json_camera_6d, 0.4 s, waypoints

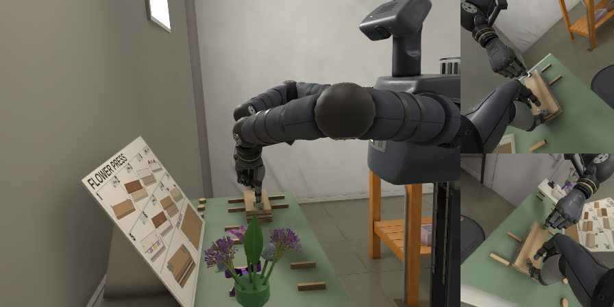R 74 82 1181, 8 97 22, -4 22 -97, 6, tips 15 31 124, 16 62 125, 6 43 74, -10 40 66, -21 39 59. L 76 116 1028, 8 98 20, -3 21 -98, 7, tips 15 -31 124, 16 -63 126, 6 -43 74, -10 -41 66, -21 -39 59. Base. Camera 423, -8 -97 -21
{"right": {"position": [0.074, 0.082, 1.181], "rotation": [0.996, -0.069, -0.052, -0.036, 0.221, -0.975], "gripper": 0.006, "thumb": [0.015, 0.031, 0.124], "index": [0.016, 0.062, 0.125], "middle": [0.006, 0.043, 0.074], "ring": [-0.010, 0.040, 0.066], "little": [-0.021, 0.039, 0.059]}, "left": {"position": [0.076, 0.116, 1.028], "rotation": [0.996, -0.077, -0.042, -0.025, 0.207, -0.978], "gripper": 0.007, "thumb": [0.015, -0.031, 0.124], "index": [0.016, -0.063, 0.126], "middle": [0.006, -0.043, 0.074], "ring": [-0.010, -0.041, 0.066], "little": [-0.021, -0.039, 0.059]}, "base": [0.000, 0.000, 0.000]}

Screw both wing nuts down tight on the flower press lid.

{"right": {"position": [0.075, 0.082, 1.180], "rotation": [0.891, -0.166, 0.422, 0.446, 0.158, -0.881], "gripper": 0.006, "thumb": [0.014, 0.032, 0.124], "index": [0.016, 0.063, 0.125], "middle": [0.006, 0.043, 0.074], "ring": [-0.010, 0.040, 0.066], "little": [-0.021, 0.039, 0.059]}, "left": {"position": [0.077, 0.115, 1.029], "rotation": [0.892, -0.170, 0.418, 0.443, 0.158, -0.882], "gripper": 0.006, "thumb": [0.015, -0.031, 0.124], "index": [0.016, -0.063, 0.126], "middle": [0.006, -0.044, 0.074], "ring": [-0.010, -0.041, 0.065], "little": [-0.021, -0.039, 0.059]}, "base": [0.000, 0.000, 0.000]}
